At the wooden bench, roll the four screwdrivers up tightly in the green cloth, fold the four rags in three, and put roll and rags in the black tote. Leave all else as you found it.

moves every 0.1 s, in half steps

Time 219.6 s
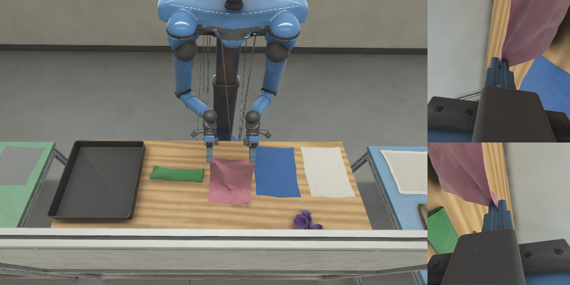C558 R499768389500550413500413450002e457760505 L554768389500550414500586550002e589759509

R500500500
hold
hold
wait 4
R500502504 L500500508
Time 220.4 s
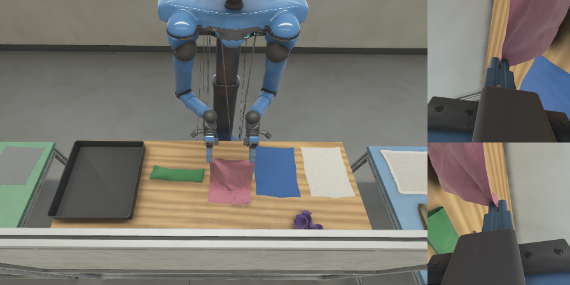C558 R499768389500550413500413450002e457760505 L554768389500550414500586550002e589759509

R500506508 L500500514
R500512508 L500502522
R500516504502500500500 L500506526
R500518494 L500510520
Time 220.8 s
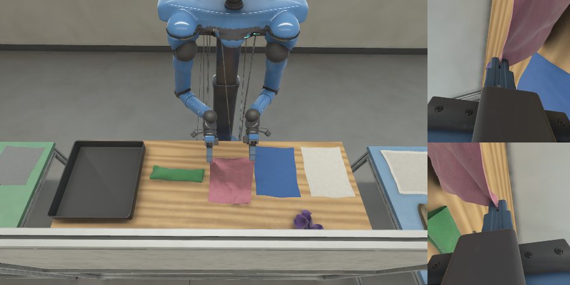C558 R499770390500550414500414450002e456759506 L554768393500550414500586550002e592758512

R500520484 L500510510
R500522474 L502514496
R500522466 L500520482500500500500
R500522464 L500524470
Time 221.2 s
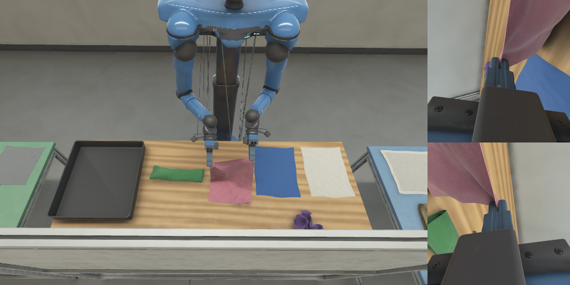C558 R499775385500550414500414450002e459760503 L554772393500550413500587550002e592757513

R500520462 L500524464
R500520464 L500524462
R502520466 L500526460
R500520466 L500524460
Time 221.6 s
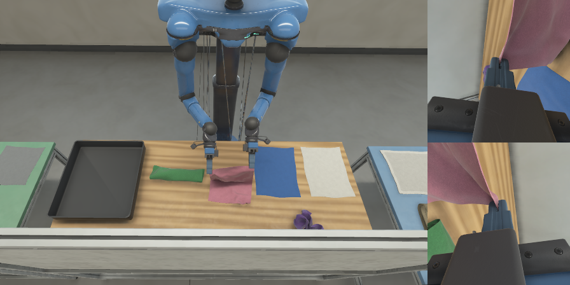C558 R499779377500550414500414450002e463762498 L555777384500550413500587550002e587760507

R500518466502500498500 L500522464
R500518464 L500520464502500500500
R500518464502500500500 L500518462
R500516462 L500518460502500500500
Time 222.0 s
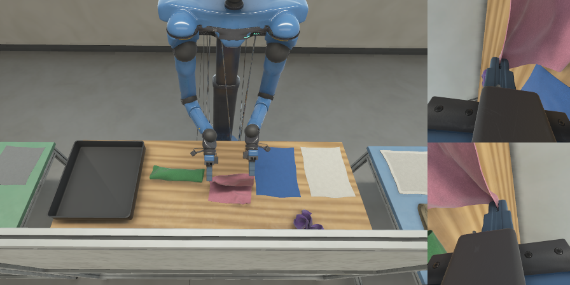C558 R499784369500551414500414449002e467762492 L555782376500551414500586551002e583761501

R500516462502500500500 L500520460502500500500
R500516464504500500500 L500518460
R500516466 L500518460502500500500
R500518468502500500500 L500518462504500500500
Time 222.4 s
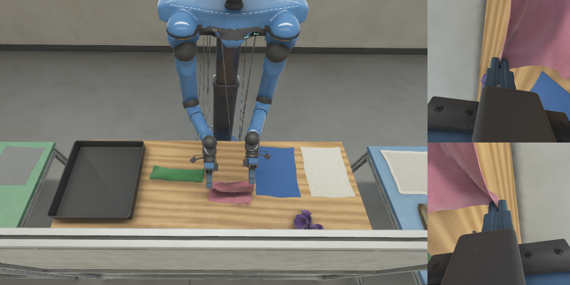C558 R499787361500553415499415447002e470763485 L554786367500552414500586552002e580762493

R500518468502500500500 L500518464
R500516470502500500500 L500518466502500500500
R500516472 L500518468502500500500
R500516472504500500500 L500518470504500500500
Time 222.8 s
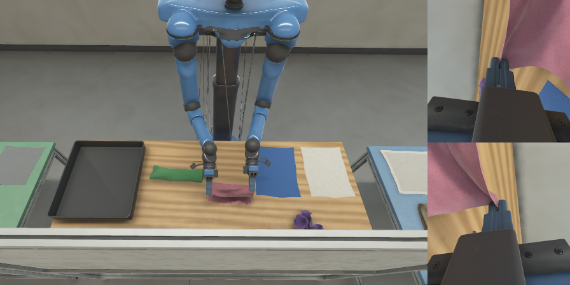C558 R499791354500554416500416446002e472762478 L555791359500553415500585553002e577763485

R500516472 L500518470
R500518474 L500518470502500500500
R500518474502500500500 L500518470504500500500
R498518474504500500500 L500518472
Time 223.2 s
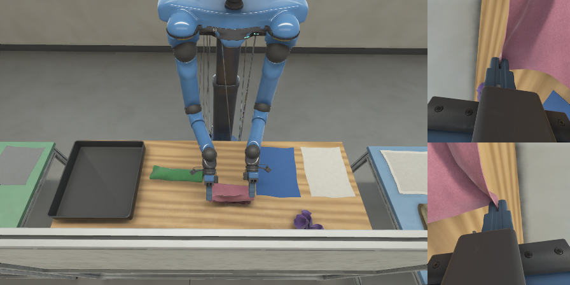C558 R499795348500555417500417445002e474761472 L555795352500555417500583555002e575762478

R500516474 L500518474
R500518476502500500500 L500518474502500500500
R500516478502500500500 L500516476504500500500
R500510484502500500500 L500514484
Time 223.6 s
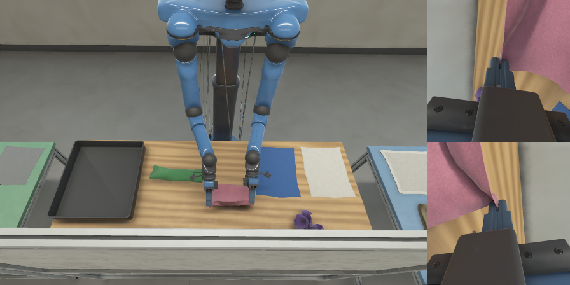C558 R499799342500557418500418443002e476760466 L555799346500557418500582557002e574761472

R500506492502500500500 L498508490
hold
R500500500 L500498500
hold
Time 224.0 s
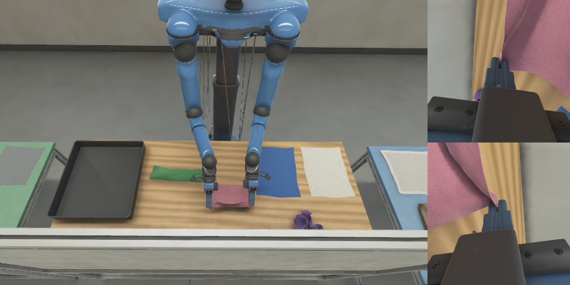C558 R499800341500558418500418442002e476760465 L554800345500557418500582557002e574761470

hold
hold
R500502506 L500502504
R500504512502500500500 L500506510502500500500
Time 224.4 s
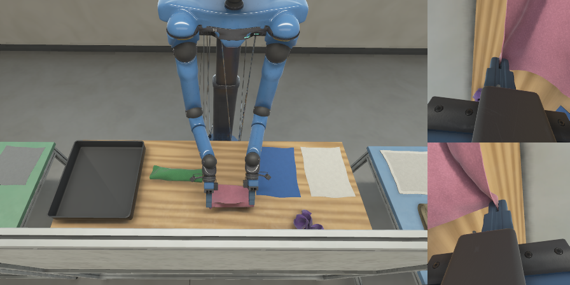C558 R499801341500558418500418442002e476760465 L555801345500557418500582557002e574761471

R500510522 L498510522
R500514532502500500500 L498514530504500500500
R500514536504500500500 L500518534
R500514534 L500516532504500500500
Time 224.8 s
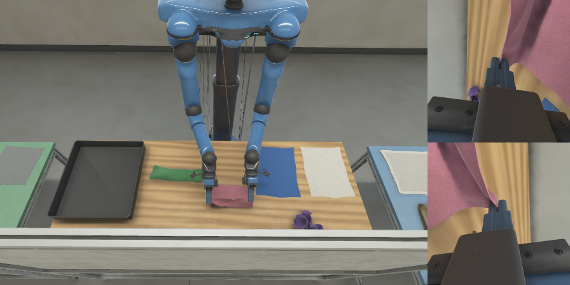C558 R499803348500559420500420441002e475761470 L554804352500559419500581559002e575762475

R500516532504500500500 L500516530
R500516530 L500516528504500498500
R500514528502500500500 L500516528504500498500
R500512530502500500500 L500512528504500500500
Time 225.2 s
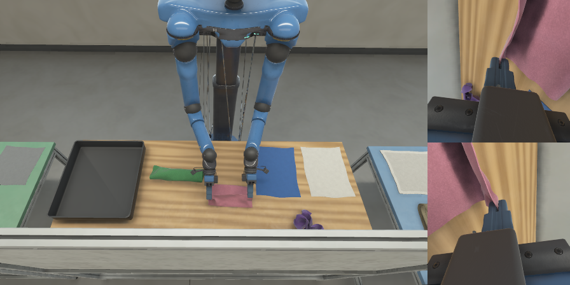C558 R499807355500561421500421439002e473762476 L554807358500561421500579561002e576762480

R500512530504500500500 L500512528
R500512528 L500512528502500500500
R500512526 L500514526502500500500
R500512526502500500500 L500512524502500500500
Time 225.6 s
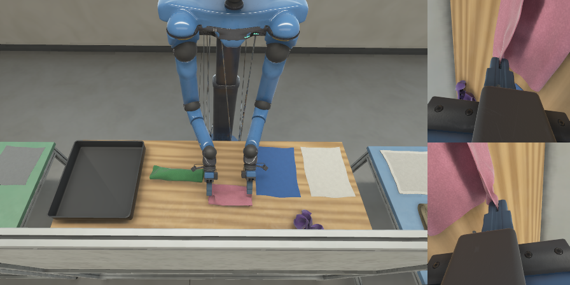C558 R499810361500562422500422438002e472762481 L554810364500562422500578562002e577763485

R500512526 L500510524502500500500
R500510526502500500500 L500510526
R500510526 L500510524502500500500
R500510524502500500500 L500510524
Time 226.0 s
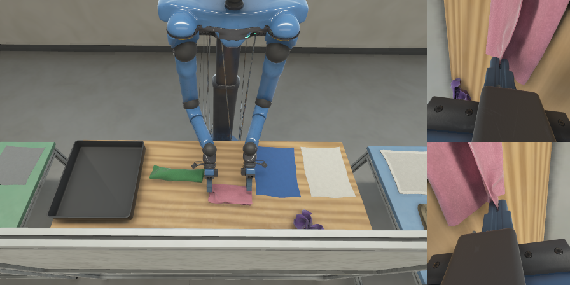C558 R499812366500563422500422437002e470763485 L554812369500563423500577563002e578762489

R500510524 L500510522502500500500
R500510522502500500500 L500510522
R500508520 L500508522502500500500
R500508520502500500500 L500506520
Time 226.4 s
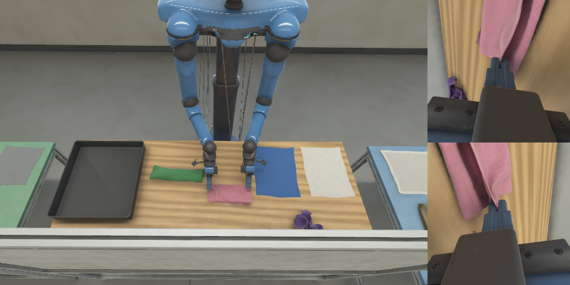C558 R499814371500564423500423436002e468762489 L554814374500564423500577564002e580762493

R500506516 L500506514
R500504510 L500504508
L500502504
hold
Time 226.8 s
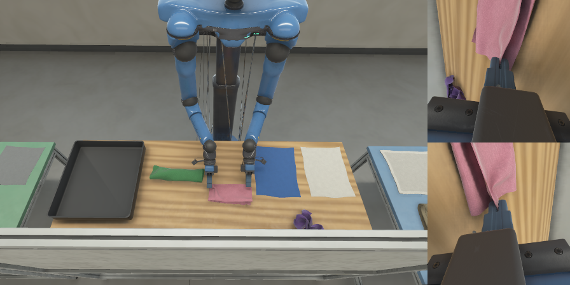C558 R499815373500564423500423436002e468762490 L554815376500564423500577564002e580762495

hold
R500500500500500500514 L500498500500500500514
hold
L500500500
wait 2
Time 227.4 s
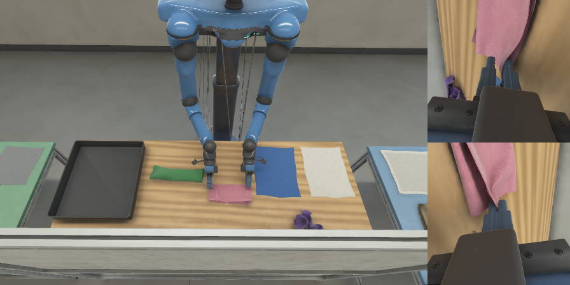C558 R499815373500564423500423436002e468762490 L554815376500564423500577564016e580762495

hold
hold
hold
hold
R500500504 L500500504
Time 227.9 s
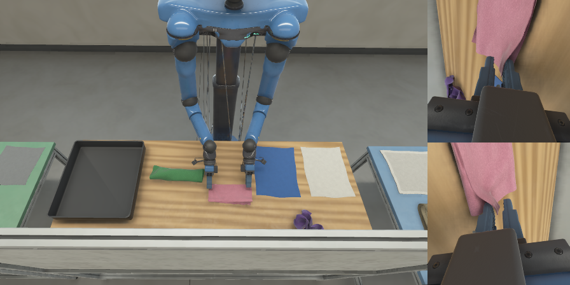C558 R499815373500564423500423436016e468762490 L554815376500564423500577564016e580762495

R500500510 L500498508
R500498520 L500498516
R500498526 L500496524
R500496528 L500496526
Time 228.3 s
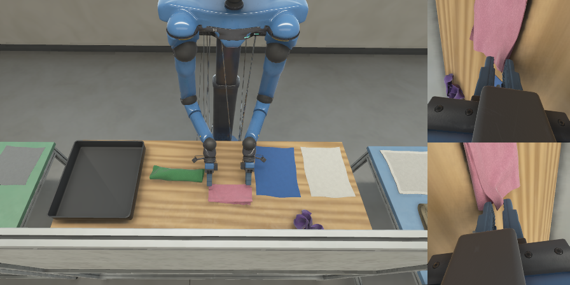C558 R499815378500564423500423436016e466762493 L554815379500564423500577564016e582762497

R500496528 L500494524502500500503
R502496526504500500500 L500494522506500500500
R500494524508500502507 L498490520510500500508
R502484522514500500500 L498482518518500500500
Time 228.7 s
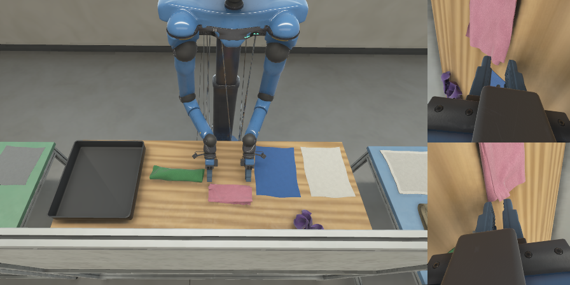C558 R499813383499567426500426433016e464762497 L554813384500569427500573569024e583761501

R506474522522500500512 L496472518522500500505
R510462522526500500500 L492462518524502500500
R512454522526498500500 L492458516524502500500
R510462516520498500500 L494466512518500500500
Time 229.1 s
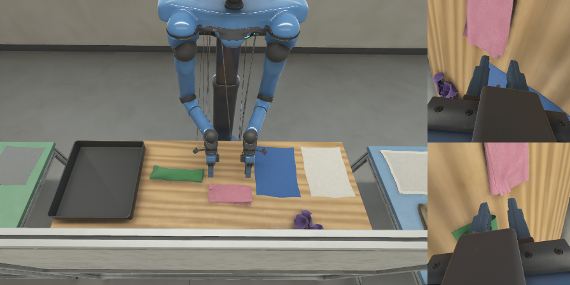C558 R501805388500580439501439420028e465762495 L553804388500580440500560580029e582762498

R506476508514500500500 L496478508510500500500
R502488504 L498488504506500500500
R500496502502500500503
hold
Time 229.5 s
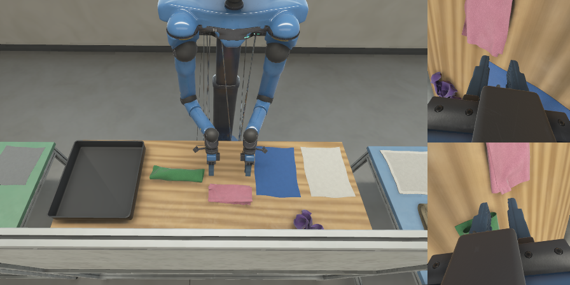C558 R502803389500582443501443418028e466762494 L552802389500582443500557582029e581762496

hold
hold
hold
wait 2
B499501500
